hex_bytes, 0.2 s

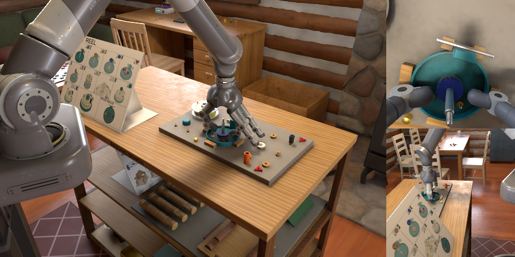R 88 587 952, 0 100 0, 87 0 -49, 45, tips 0 -35 158, 30 121 160, 0 33 160, -30 124 158. Base. Camera 629, -1 51 86, 100 2 0

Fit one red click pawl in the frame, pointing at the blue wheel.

7FC80475D800800800B7B8008277FF8008107F58007DF7FA800800800800800800
